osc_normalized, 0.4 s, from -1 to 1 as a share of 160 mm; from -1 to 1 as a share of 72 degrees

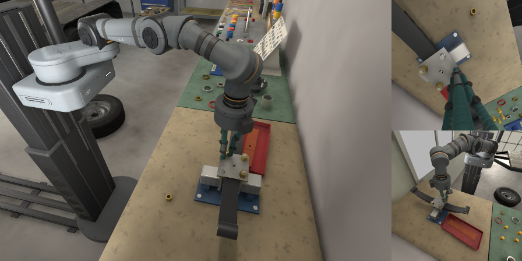R 641 -79 161, -1 0 -100, -99 -15 1, 18. Base. Camera 633 -539 669, -14 72 -68, 98 21 2

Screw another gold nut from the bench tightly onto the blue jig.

[0.007, 0.000, -0.002, -0.009, 0.000, -0.664, 0.78, 0.000, 0.000, 0.000]
